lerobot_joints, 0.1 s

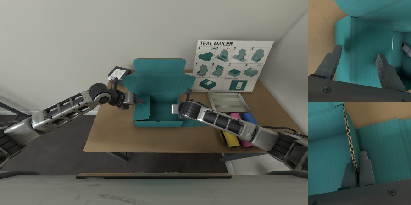R joints 28 38 -65 112 10 -75 68, 429 -142 20, 56 0 -83, 0 -100 0, 3. L joints 31 45 -55 115 49 -57 50, 423 91 85, 36 -49 -79, -20 -87 45, 58. Torso joints 472. Base. Head 0 55. Camera 110 1 535, 57 0 -82, 0 -100 0
{"right_j1.pos": 28.2, "right_j2.pos": 38.3, "right_j3.pos": -65.4, "right_j4.pos": 111.8, "right_j5.pos": 10.2, "right_j6.pos": -74.5, "right_j7.pos": 68.1, "right_grip.pos": 2, "left_j1.pos": 30.9, "left_j2.pos": 44.9, "left_j3.pos": -55.0, "left_j4.pos": 115.1, "left_j5.pos": 48.6, "left_j6.pos": -57.1, "left_j7.pos": 50.2, "left_grip.pos": 52, "t1.pos": 472.4, "forward.pos": 0.0, "left.pos": 0.0, "turn_left.pos": 0.0, "pan.pos": -0.1, "tilt.pos": 55.1}

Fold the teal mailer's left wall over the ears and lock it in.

{"right_j1.pos": 27.6, "right_j2.pos": 38.1, "right_j3.pos": -65.9, "right_j4.pos": 110.3, "right_j5.pos": 9.0, "right_j6.pos": -72.7, "right_j7.pos": 68.4, "right_grip.pos": 0, "left_j1.pos": 30.0, "left_j2.pos": 39.6, "left_j3.pos": -58.0, "left_j4.pos": 116.4, "left_j5.pos": 30.1, "left_j6.pos": -64.2, "left_j7.pos": 58.5, "left_grip.pos": 49, "t1.pos": 471.5, "forward.pos": -0.1, "left.pos": -0.1, "turn_left.pos": 0.0, "pan.pos": -0.1, "tilt.pos": 55.1}
